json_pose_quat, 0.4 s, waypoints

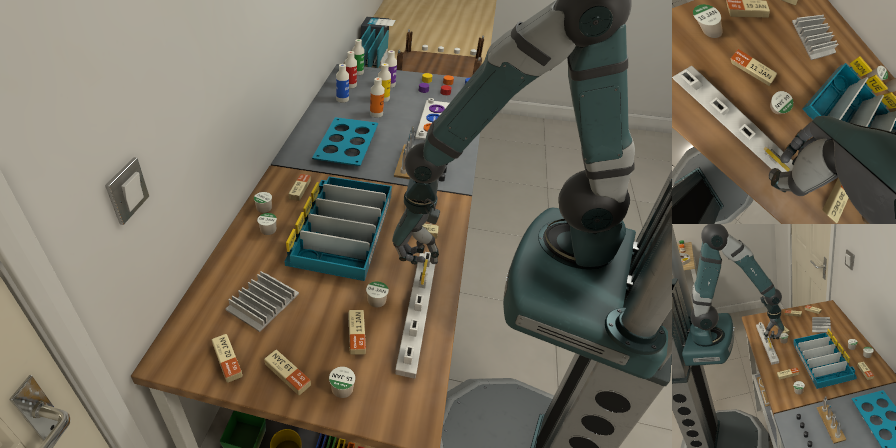R 319 86 91, -58 -15 -80, 77 20 -60, 0, tips 16 37 123, 18 57 108, 6 44 74. Base. Camera 107 856 866, 37 -66 -65, -87 -49 -1
{"arm": {"position": [0.319, 0.086, 0.091], "rotation": [0.193, -0.579, -0.752, 0.251], "gripper": 0.000, "thumb": [0.016, 0.037, 0.123], "index": [0.018, 0.057, 0.108], "middle": [0.006, 0.044, 0.074]}, "base": [0.000, 0.000, 0.000]}

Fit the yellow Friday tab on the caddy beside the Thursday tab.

{"arm": {"position": [0.321, 0.085, 0.057], "rotation": [0.195, -0.585, -0.747, 0.249], "thumb": [0.016, 0.035, 0.124], "index": [0.019, 0.058, 0.108], "middle": [0.006, 0.044, 0.075]}}
